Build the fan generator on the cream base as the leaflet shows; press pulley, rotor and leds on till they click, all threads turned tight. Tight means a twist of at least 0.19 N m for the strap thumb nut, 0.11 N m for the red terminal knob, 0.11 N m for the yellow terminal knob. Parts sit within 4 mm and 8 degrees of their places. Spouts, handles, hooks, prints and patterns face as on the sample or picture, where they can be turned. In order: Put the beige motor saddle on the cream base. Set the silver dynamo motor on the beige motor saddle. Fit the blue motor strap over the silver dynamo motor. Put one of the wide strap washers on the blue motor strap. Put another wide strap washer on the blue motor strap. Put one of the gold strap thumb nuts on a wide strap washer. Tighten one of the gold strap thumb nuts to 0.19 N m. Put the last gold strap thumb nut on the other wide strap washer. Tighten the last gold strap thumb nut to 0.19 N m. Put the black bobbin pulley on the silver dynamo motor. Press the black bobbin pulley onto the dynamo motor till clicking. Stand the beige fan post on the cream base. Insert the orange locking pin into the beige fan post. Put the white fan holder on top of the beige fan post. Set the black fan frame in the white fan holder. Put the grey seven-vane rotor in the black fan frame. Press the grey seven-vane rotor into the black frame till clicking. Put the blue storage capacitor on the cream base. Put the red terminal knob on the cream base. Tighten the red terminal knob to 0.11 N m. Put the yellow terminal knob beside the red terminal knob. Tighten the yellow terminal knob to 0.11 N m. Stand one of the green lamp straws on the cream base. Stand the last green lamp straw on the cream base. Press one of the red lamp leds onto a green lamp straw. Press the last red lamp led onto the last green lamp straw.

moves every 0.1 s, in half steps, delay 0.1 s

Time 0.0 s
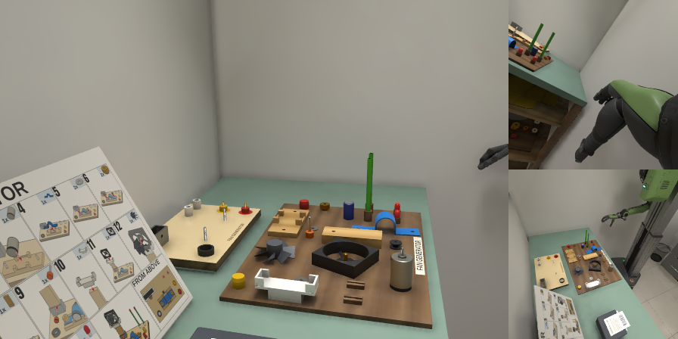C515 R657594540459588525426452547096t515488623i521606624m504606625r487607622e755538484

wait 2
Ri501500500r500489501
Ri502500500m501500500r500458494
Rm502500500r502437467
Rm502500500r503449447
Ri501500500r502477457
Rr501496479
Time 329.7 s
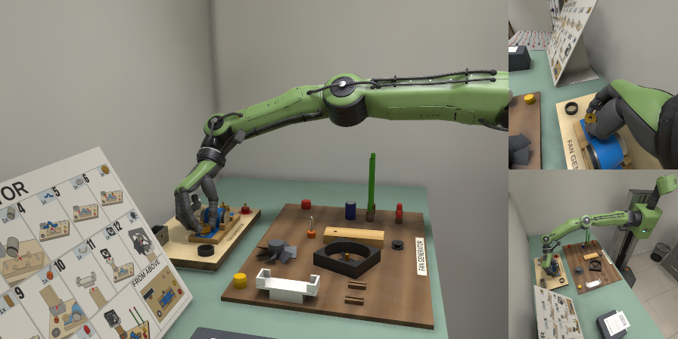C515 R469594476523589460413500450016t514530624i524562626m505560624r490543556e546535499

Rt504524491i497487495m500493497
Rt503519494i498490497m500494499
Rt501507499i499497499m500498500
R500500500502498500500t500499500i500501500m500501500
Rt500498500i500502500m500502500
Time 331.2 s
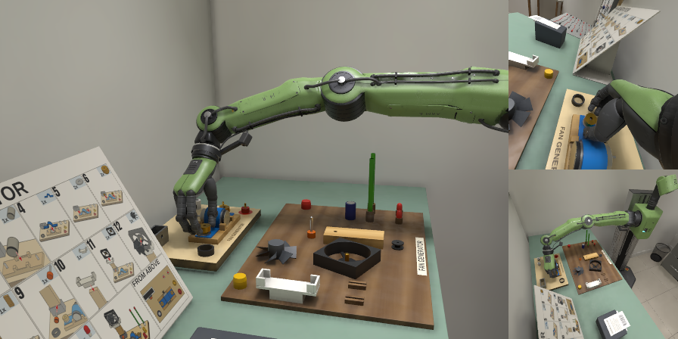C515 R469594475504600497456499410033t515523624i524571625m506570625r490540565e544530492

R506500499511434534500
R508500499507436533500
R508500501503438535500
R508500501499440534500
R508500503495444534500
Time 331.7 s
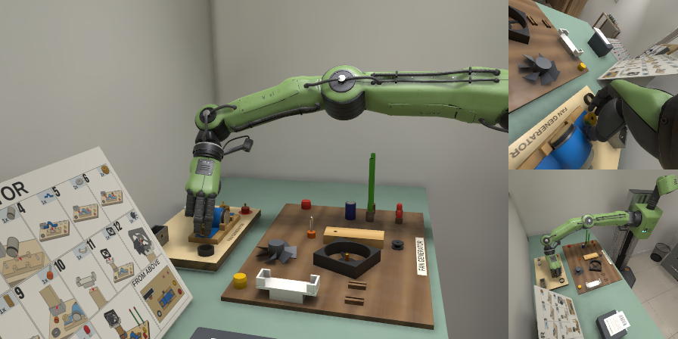C515 R469594475477597498506500400032t515523625i524571625m506570625r490540566e544530493

R505502505494456531500
R503502505492466525500
R504502503493474519500
R504500501494480515500t500505500i499496500m500496500
Ri499495500
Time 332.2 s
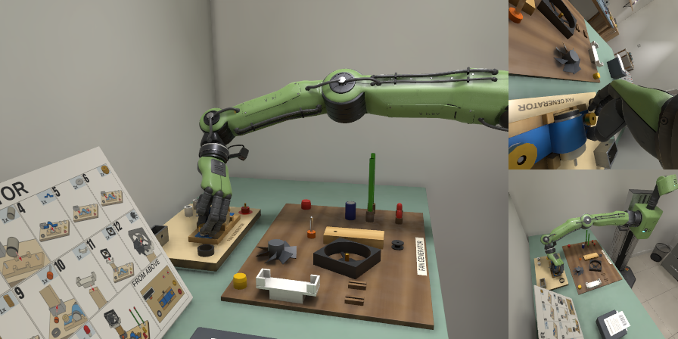C515 R469594475457588481540500409031t515524625i524570625m506570625r490540566e545533497

Rt500505500m500495500
R500500500t500505500i500495500m500495500
R500500500502502498500t500505500i500495500m500495500
R498500500503508494500i500498500m500495500
R498500498504514488500t500504498i500498499m500498499
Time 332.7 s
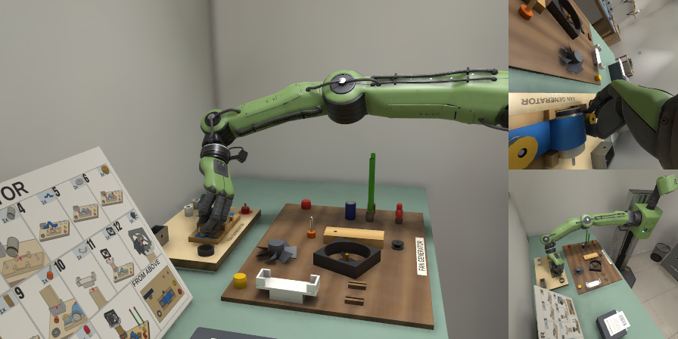C515 R470594475457588481541500409020t515529625i524564626m506564626r490540566e545532496

R496500497506522483500t501513496i499493498m500495497r500500498
R496498497507530477500t502522492i498489496m500491495r500500497
R496496497506540473500t503523491i498488496m500490495
R497496495506546471500t504523492i498487496r500500497
R494496497504544472500m499490496r500500497
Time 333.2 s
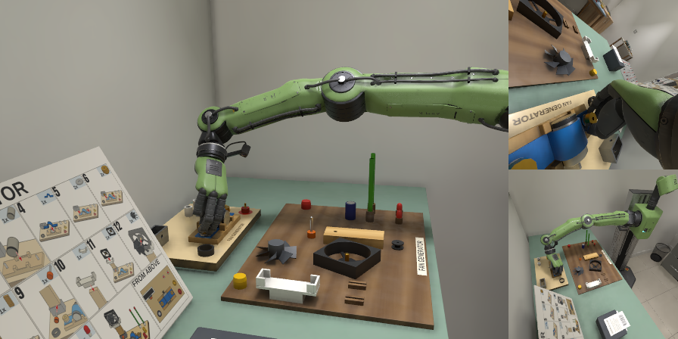C515 R469594475472596495516499401016t514532624i524564625m507562624r490540563e544530493

R496496497501536480500m499491497
R498498498500522488500r500501497
hold
hold
Rr500501498
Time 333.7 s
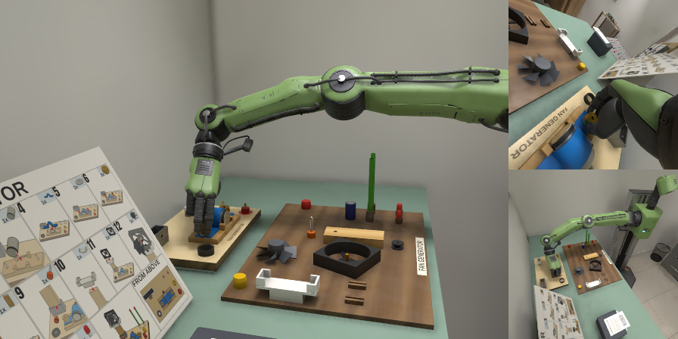C515 R469594475484599501494500400015t514532624i524564625m506561624r490541558e544530492

R500498500500502500500
R498498500499518492500
R496498499497536481500t505522492r500501499
R496498499493548475500
R496498499492554473500
R496500499491548475500
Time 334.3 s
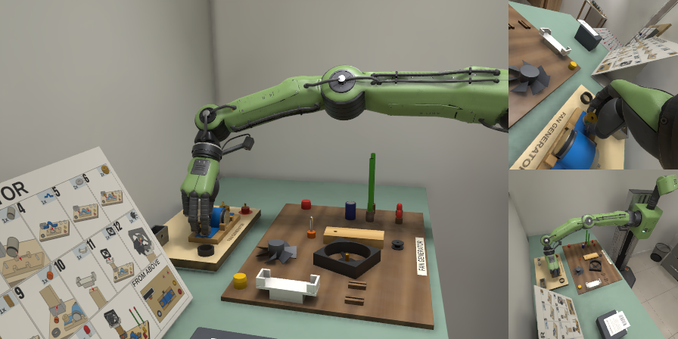C515 R469594475498600500468499405015t515532624i524564625m506560624r490543556e544530492

R498500500493538481500
R498498500493522489500m500494498
hold
hold
R500500498497512494500
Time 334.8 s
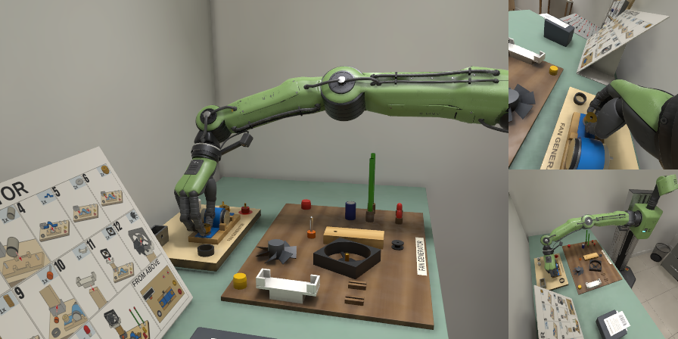C515 R469594476509599494447500415015t515532624i524564625m506560624r490543556e544531492

R498500500492526487500
R498500502484536482500
R497500504481542479500
R497500504477542479500
R497500504476538481500
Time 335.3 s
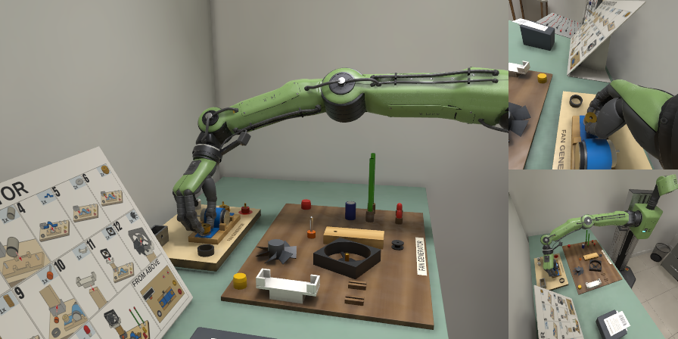C515 R469594476519596480426500433015t515532624i524563625m506560624r490543556e545532495

R500502502478532483500
R500502502482524487500
R500500500489514492500
Rt505523491i498487495m500495499
hold
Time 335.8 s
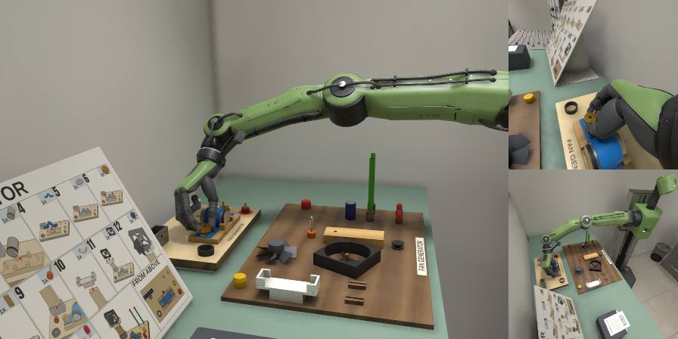C515 R469594476523589461413501450015t515531624i524563625m506560624r490543556e546535498

hold
Rt502512496i499493498m500498499
Rt500501500i500501500m500500499
R500498498500498502500t500499500i500502500m500502500
R502498498502496502500t500498500i500503500m500503500
R503500496505492505500t500497500i500504500m500504501
R503498494511486508500t501494500i500506500m500507501r500499502
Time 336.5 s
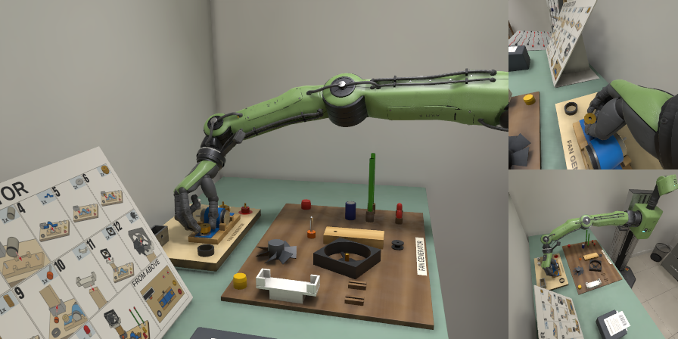C515 R468594476523590462414500449020t514528624i524565625m506562623r490543556e546534498

R503498494516476512500i500504500m500507501r500499505
R503496494522468517500t501497500r500498506
R503498494525456524500t500499500m500503501r500498506
R503498492526446528500r500499505
R505498493524438532500
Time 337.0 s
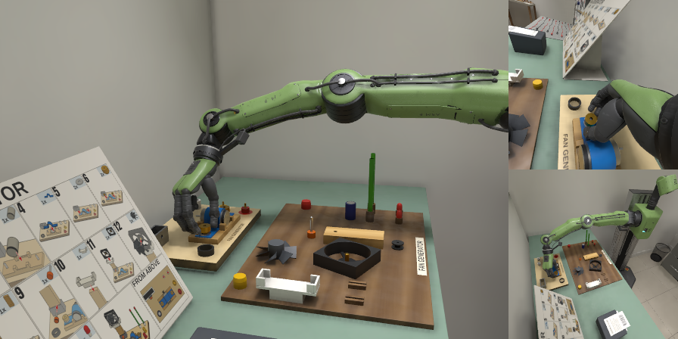C515 R469594475516597484432500426032t515523624i524570625m506570625r490540563e544531494

R507498495520434533500
R508500497516434532500
R508500497511434534500
R508500499505436533500
R508500501503438535500
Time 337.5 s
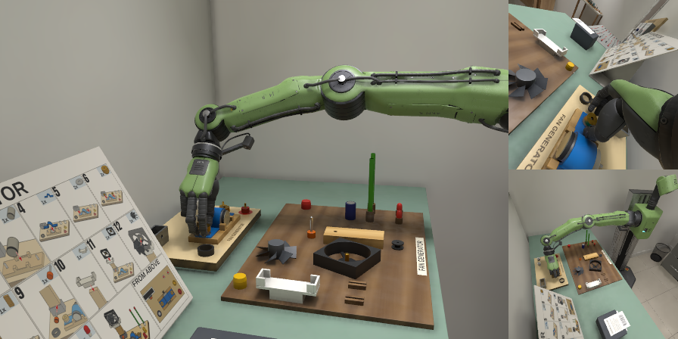C515 R469594475490599501484500401032t515523624i524570625m506570625r490540566e544530492

R506500503499440534500
R506500503495446534500
R506502503494454531500
R505502505492464525500
R504500503493474519500
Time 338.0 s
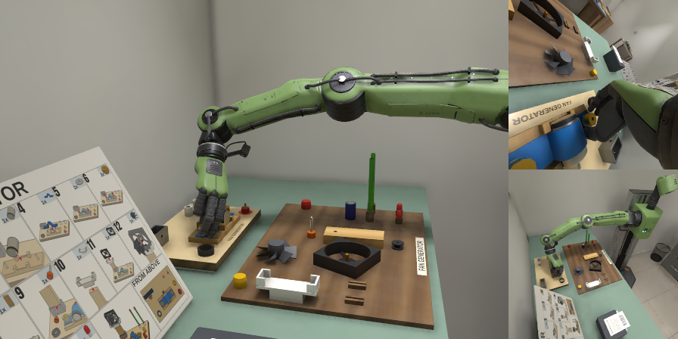C515 R470594475462591486534500406032t515523624i524570625m506570625r490540566e545532495

R502500502494482515500t500504500i500496500m500496500
R502500500t500505500i500495500m500495500
Rt500505500m500495500
Rt500504500i500495500m500495500
R500500500502502498500t500504500i500495500m500495500
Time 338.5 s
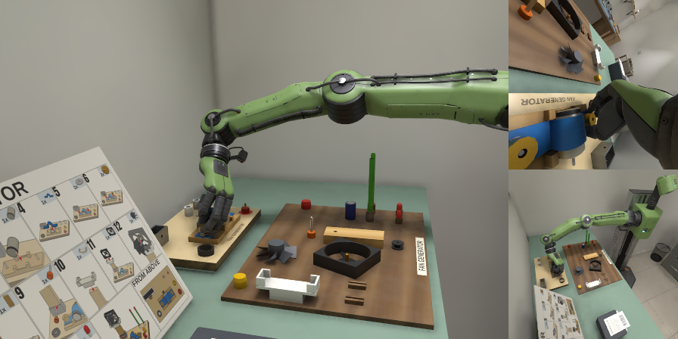C515 R470594475457588480541500409022t515528624i524565625m506565625r490540566e545533497

R500500498503506494500t500502500i500495500m500495500
R498500498504512488500t500501500i500499500m500499500
R496500497506522483500t501510497i499496498m500496498r500500499e495492489
R496498497507530477500t502520494i498492497m500493496r500500497
R494498497508542473500t503525491i498488496m500489495
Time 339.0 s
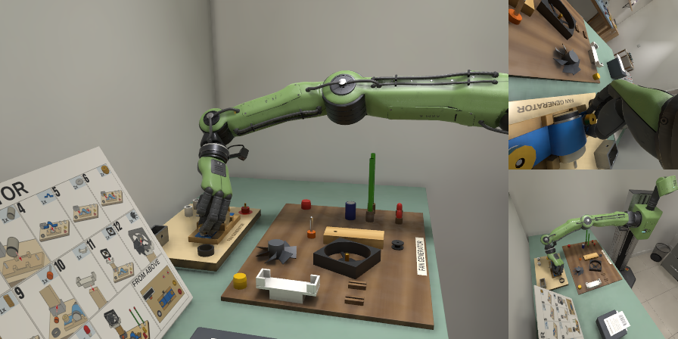C515 R469594475464592488531500405018t515529624i524563625m506562625r490540565e545531495

R494498497505550466500r500500497
R494496497503558466500i498488496m499489495r500500497e496494487
R494498497499562465500
R494498499497562467500r500501497
R496498501493562467500
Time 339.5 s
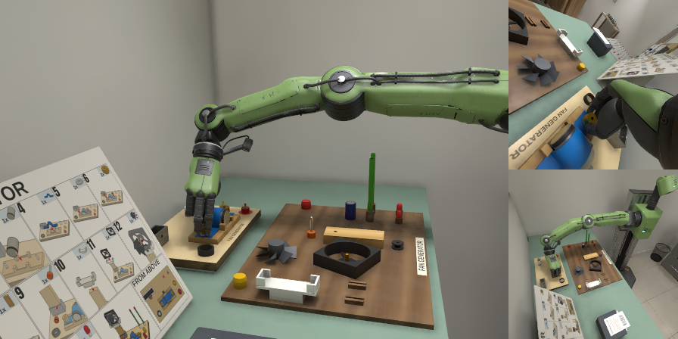C515 R469594475490600501483500401015t515531624i524562625m505560624r490540560e544530492

R496498501488562468500i498487496m500491497r500501497
R495500503484562469500
R497500506478562469500
R497500506476560470500r500501498
R497502506475552474500
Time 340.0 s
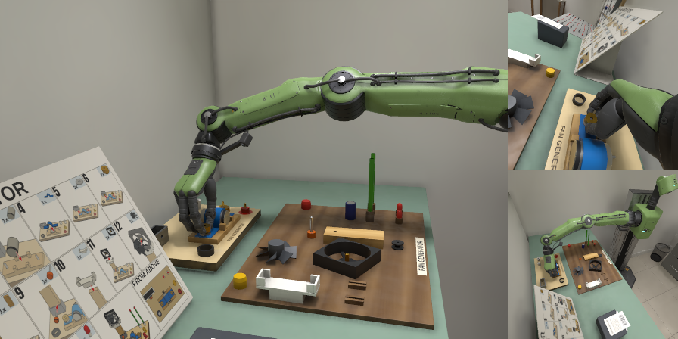C515 R469594476516598485434500425015t514531624i524562626m505560624r490542557e545532494

R499500506475542478500
R499502504478532483500
R499502504482524487500
R500500502489512492500
R500500500496504497500e502504502
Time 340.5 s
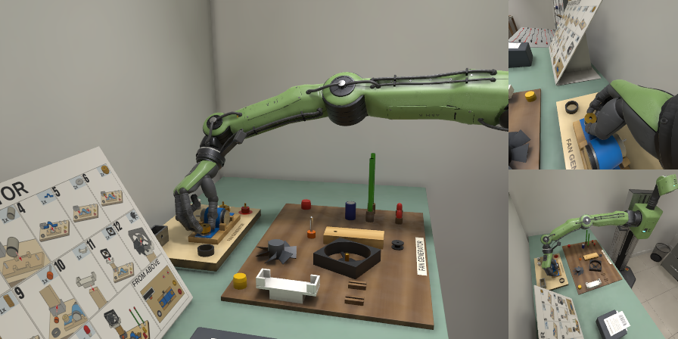C515 R469594476523589461414500449015t514531624i524562626m505559624r490543556e546535498

hold
Rt504523492i498487495m501493498r500501500
R502500498t503518494i498490496m500495498
Rt501506499i499497499m500498500r500500501
R502498498t500499500i500501500m499500500r500499500
R502498498500498500500t500498500i500502500m500502500
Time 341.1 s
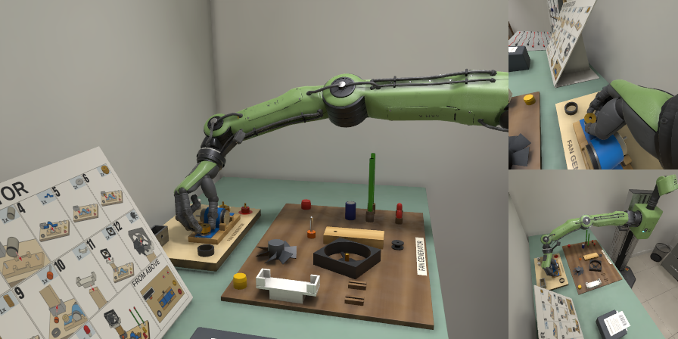C515 R468594476523589461414500450017t515529624i523563626m505560624r490543556e546535498

R502498498502498502500t500497500i500503500m500503500
R500498498505492505500t500496500i500504500m500504500e499494496
R501498496511486508500t500494500i500506500m500508501r500499504
R501500496517478510500t500496500m501507501r500499505
R501498494522468517500r500499505
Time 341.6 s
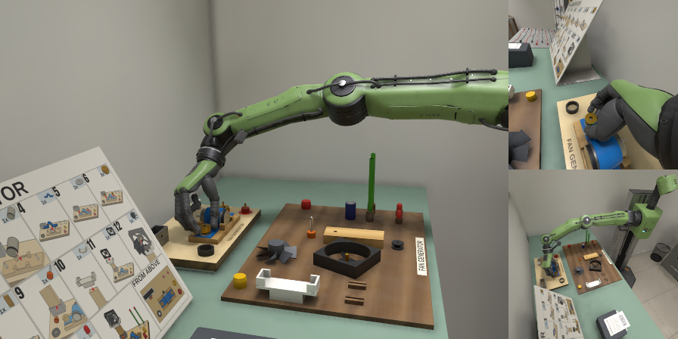C515 R469594476522592467418500443029t514524624i524569626m505567625r490542558e545533497

R505498493525456524500t501500500r500499506
R505496493526446528500m500501500r500499505
R505498493524440532500r500499504
R505498495520434533500
R508500497516434532500
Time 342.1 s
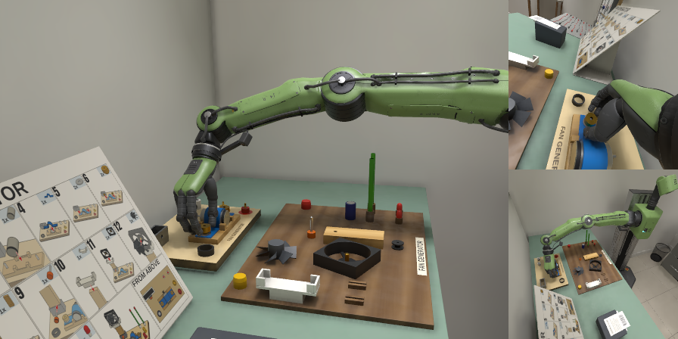C515 R469594475507600495450499413032t515523624i524571626m506570625r490540565e544530492

R508498497511434534500
R508500499507436533500
R508500501503438535500
R508502503499440534500
R508500503495444534500
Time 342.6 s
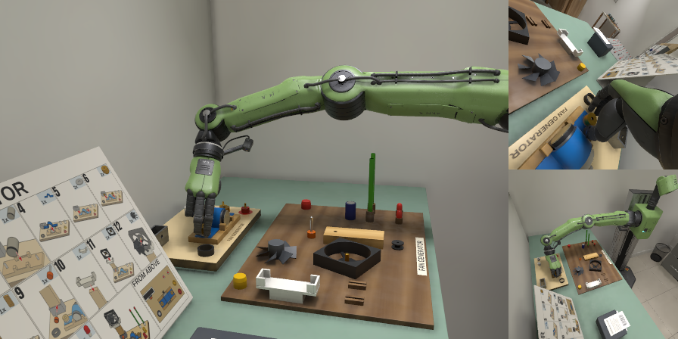C515 R469594475478598499506500400032t515523624i524571626m506570625r490540566e544530493

R506502503494456529500
R504502503492464525500
R504500503493474521500
R504500503494482515500t500504500i500495500m500496500
R502500500497490508500t500505500i500494500
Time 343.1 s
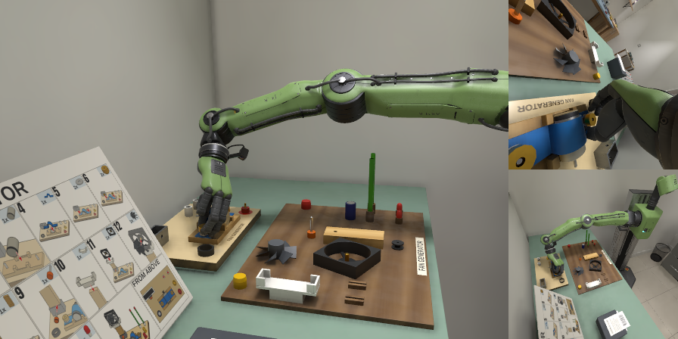C515 R470594475459589482539500408032t515523624i524570626m506570625r490540566e545533496

Ri500494500m500496500
Rt500504500i500493499m500495500
R500500500502502498500t500499500i500493499
R498500500503508494500i500494500m500495500
R498498498504514488500i500499500m500495500
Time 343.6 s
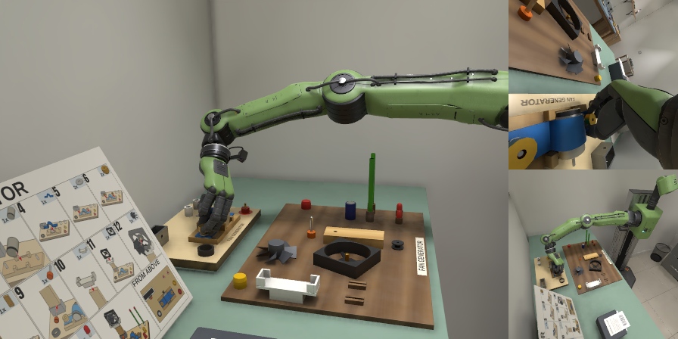C515 R470594475458589482541500409021t515527625i524563626m506563625r490540566e545532496

R498500498506522483500m500498500
R496500499507530479500t501510498i499494498m500497498
R494498499506542473500t501519495i498490497m500493496r500500497
R494498497506550469500t502522493i498488496m500490495
R492498497503558466500t502522492i498487495m499488495
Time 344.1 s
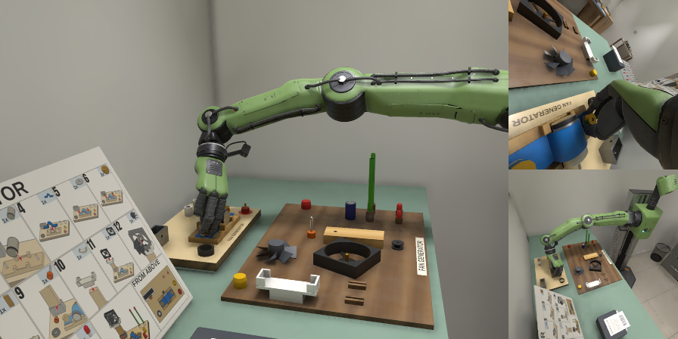C515 R470594475473596495515499401017t515530624i524561626m506562625r490540564e544530493

R492498499499562465500m499489495r500500497
R494498501495562467500t502518494i498489496m499491496
R494498501493562467500r500500497
R494498503488562468500t503518494i497488496m500491497r500501497
R495498503484562469500t503520493i497487495m500490496
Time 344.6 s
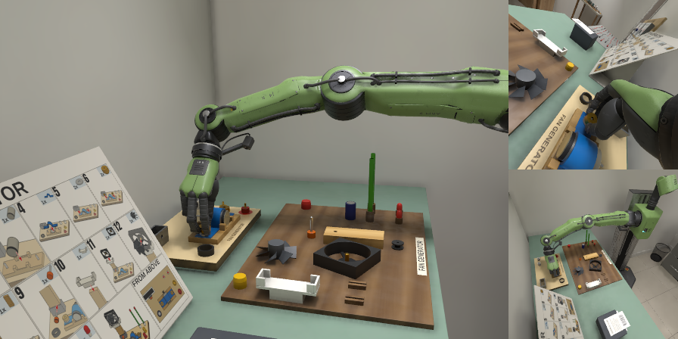C515 R469594475505600498456500410015t514531624i525561625m505561624r490540559e544530492

R495500505480560471500r500501498
R497500508476558470500r500501498
R497500508473552474500t504521493i496487495m500491497
R497500506475544478500
R499500506478532483500r500502499
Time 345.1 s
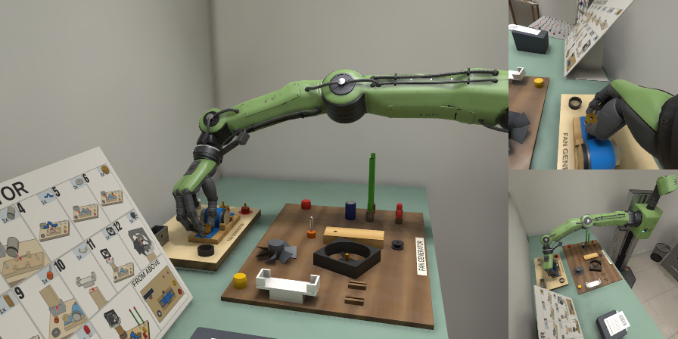C515 R469594476521594473422500438015t515530624i525561626m505560624r490542557e545533497

R499502504484524488500
R502500502489512492500m500493498
R502500502
hold
R502500500500500500500t501519494i498487495m501496499
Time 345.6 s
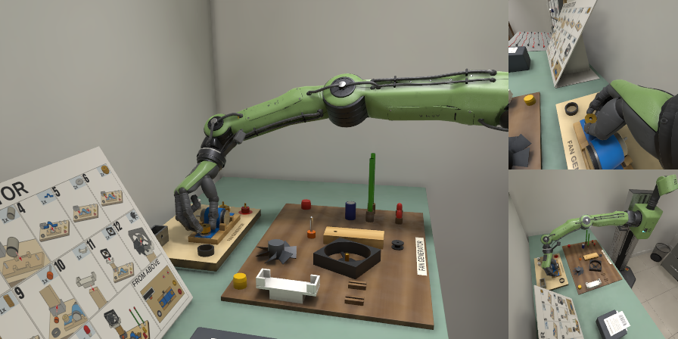C515 R469594476523589461414500450015t516530624i524561626m505559623r490544556e546535499

Rt501515495i498490496m501497499
Rt500505499i499497499m500499500
R502498498500498500500t500499500i499501500m499500500
Rt500498500i500502500m499502500
R502500498502498500500t500497500i500503500m500503501
R502500498508492503500t500496500i500504500m500504501
R501498496511486508500t500495500i499508499m501509501r500498504
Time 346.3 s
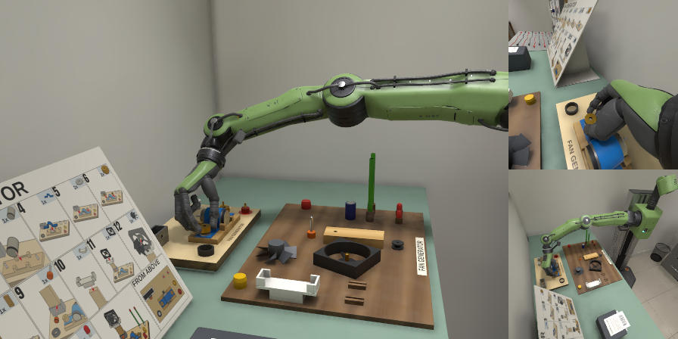C515 R469594476523590462414500448021t516527624i524565626m505562623r490544556e546534498

R501496494516478512500t499497500i500506499m501510501r500497506
R501498494522468517500i500503500m501507501r500497507
R503498492525456524500m501502501r500499506
R505496493524446528500r500500504
R505496493524438532500m500499500r500500503
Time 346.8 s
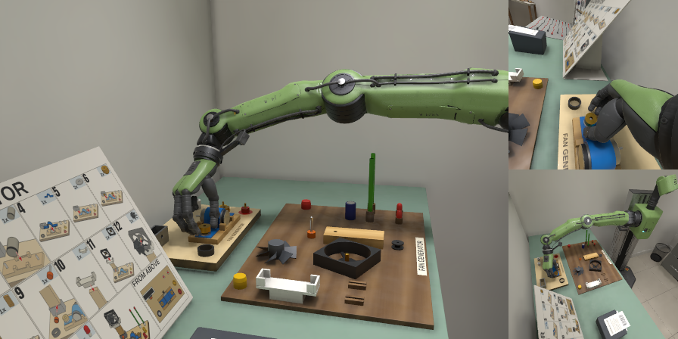C515 R469594475516597484432499426033t515523624i524571626m506571625r490540564e544531494

R505498495520436533500
R507500495516434532500
R508500497512434532500
R508500499507436533500
R508500501503438535500
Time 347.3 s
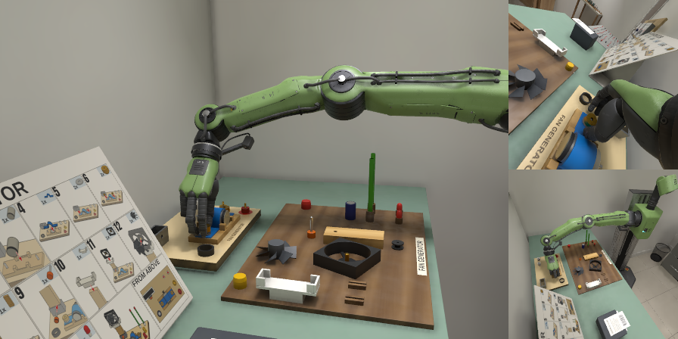C515 R469594475490600502484500401033t515523624i524570626m506571625r490540566e544530492

R508500503499440534500
R508500503495444534500
R505502505494454531500
R503502505492464527500
R504502503493474519500
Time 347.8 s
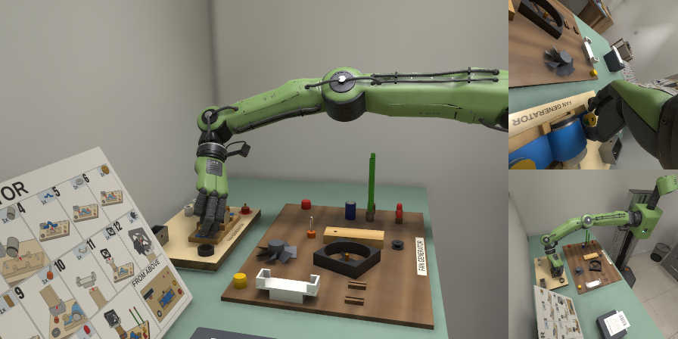C515 R469594475463592488531500405033t515523624i524570626m506571625r490540566e545532495

R504502501494482515500t500504500i500495500m500496500
R502500500i500494500
R500498500500498502500t500504500i500494499m500496500
Rt500504500i500500499m500495500
R500500500502502498500
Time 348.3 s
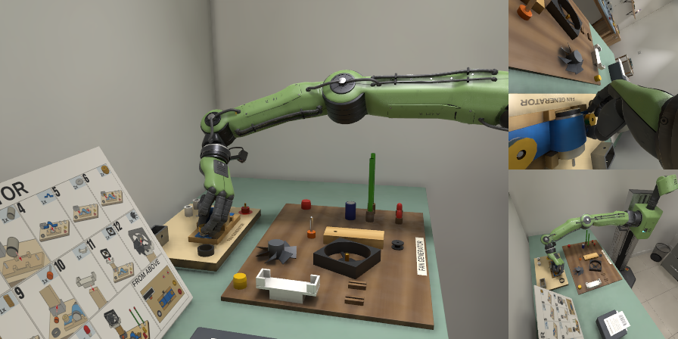C515 R470594475457588481541500409024t515527624i524565625m506567625r490540566e545533497

R500500500503506494500t500504500m500495500
R500498498504512488500t500504500m500495500
R499498496506522483500t500503499i499499500m500498499
R497498495507530479500t501509497i499495499m500496498r500500497
R494498497506542473500t502513496i499494499m500495497
